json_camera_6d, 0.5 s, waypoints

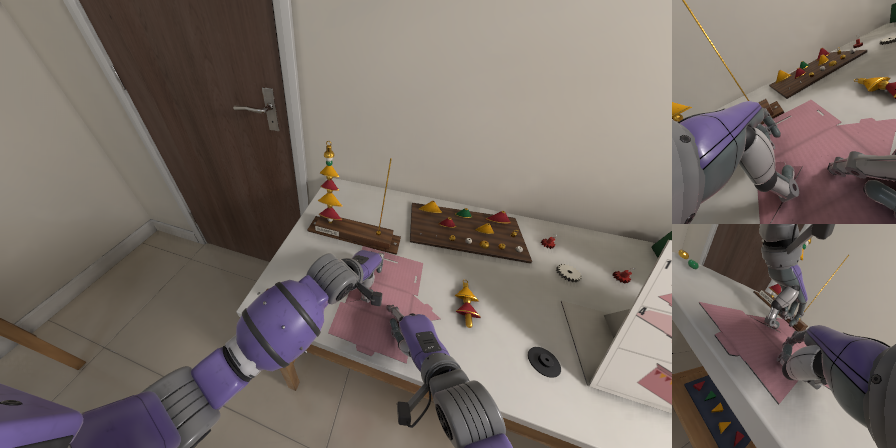R 147 254 572, -5 42 91, -12 -90 41, 0, tips 33 78 94, 29 110 121, 6 40 64, -10 37 59. L 100 150 642, 27 65 71, -41 74 -53, 32, tips 16 -15 108, 16 -79 108, 6 -44 74, -10 -40 66. Base. Camera 565, 0 -72 -69
{"right": {"position": [0.147, 0.254, 0.572], "rotation": [-0.992, 0.088, -0.092, -0.118, -0.904, 0.411], "gripper": 0.000, "thumb": [0.033, 0.078, 0.094], "index": [0.029, 0.110, 0.121], "middle": [0.006, 0.040, 0.064], "ring": [-0.010, 0.037, 0.059]}, "left": {"position": [0.100, 0.150, 0.642], "rotation": [0.870, 0.150, -0.469, -0.413, 0.742, -0.529], "gripper": 0.032, "thumb": [0.016, -0.015, 0.108], "index": [0.016, -0.079, 0.108], "middle": [0.006, -0.044, 0.074], "ring": [-0.010, -0.040, 0.066]}, "base": [0.000, 0.000, 0.000]}

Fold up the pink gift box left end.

{"right": {"position": [0.148, 0.260, 0.574], "rotation": [-0.992, 0.093, -0.090, -0.123, -0.892, 0.434], "gripper": 0.000, "thumb": [0.033, 0.078, 0.095], "index": [0.029, 0.097, 0.124], "middle": [0.006, 0.040, 0.064], "ring": [-0.010, 0.038, 0.059]}, "left": {"position": [0.094, 0.143, 0.638], "rotation": [0.870, 0.146, -0.471, -0.411, 0.743, -0.529], "gripper": 0.032, "thumb": [0.016, -0.014, 0.108], "index": [0.016, -0.079, 0.108], "middle": [0.006, -0.044, 0.074], "ring": [-0.010, -0.040, 0.066]}, "base": [0.000, 0.000, 0.000]}
